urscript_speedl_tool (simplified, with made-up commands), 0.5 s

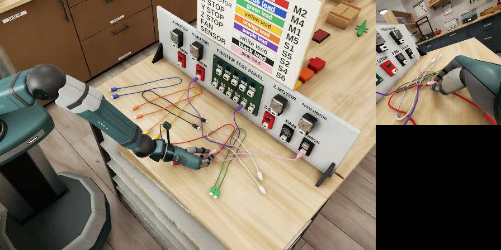R 67 987 649, 73 44 52, 58 0 -82, 1, tips 15 35 125, 16 58 126, 7 44 67. Base. Camera 1009, -1 78 62, 100 1 0

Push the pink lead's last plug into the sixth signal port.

speedl(in_tool([-0.011, 0.002, 0.006, 0.04, -0.17, -0.02]), a=5)
rq_move(255)
set_thumb([0.000, 0.000, 0.000])
set_index([0.000, 0.000, 0.000])
set_middle([0.000, 0.000, 0.000])
set_base([0.000, 0.000, 0.000])
